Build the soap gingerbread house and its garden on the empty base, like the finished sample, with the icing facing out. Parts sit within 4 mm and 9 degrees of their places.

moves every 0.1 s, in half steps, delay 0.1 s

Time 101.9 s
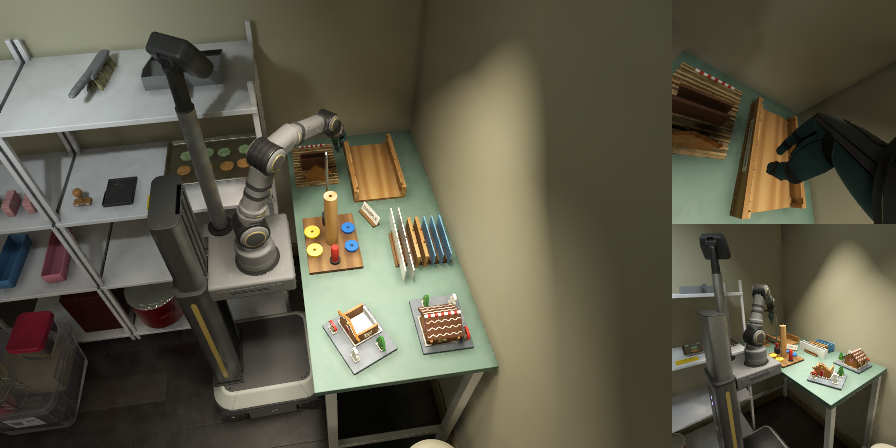C551 R494796585506600495533502594007t513526605i513553606m505537562e447728497

R398552535503428494500
R404570529504434496500e545518504
R433588519503454497500
R464596509
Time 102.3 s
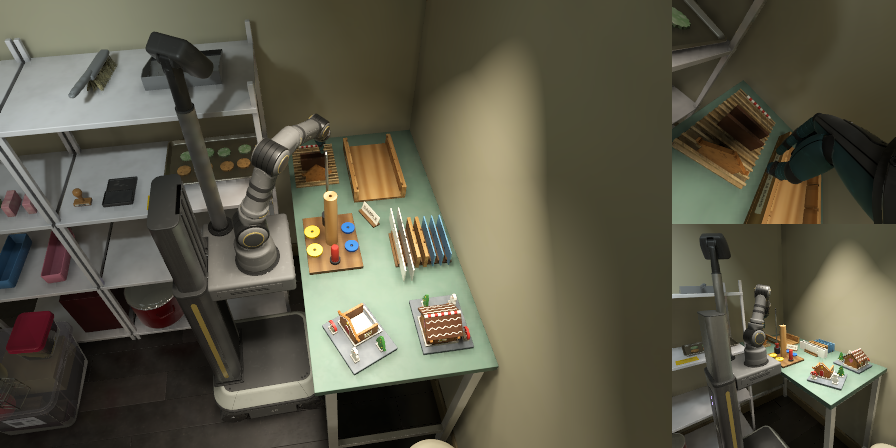C551 R478806591510599501493500600007t513526605i513553606m505537562e453730498

R489584500
R497564497500498500500
R500536497
R501516499
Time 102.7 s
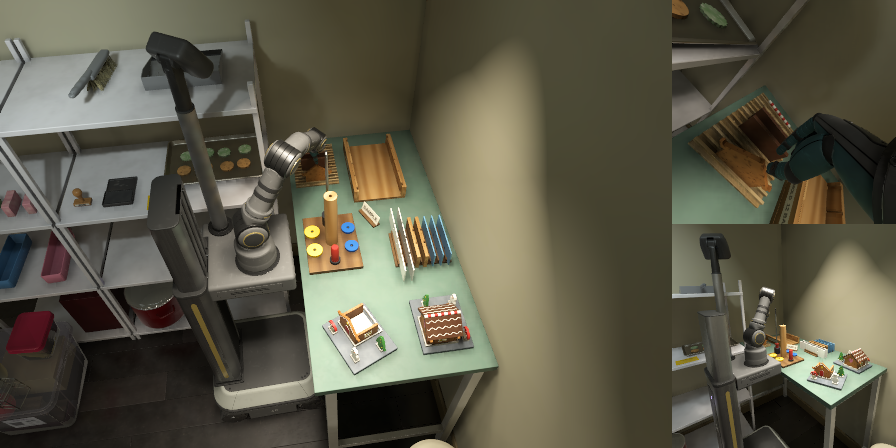C551 R475818592510599502486500599007t513526605i513553606m505537562e458733500

hold
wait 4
R502498496
hold
hold
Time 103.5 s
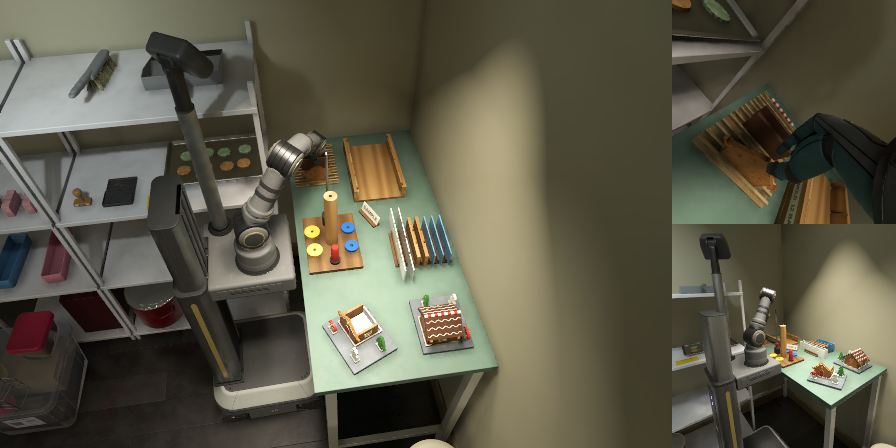C551 R475820592510599502486500599007t513526605i513553606m505537562e459734501

hold
R501508499
R501518499500502500500
R500528500
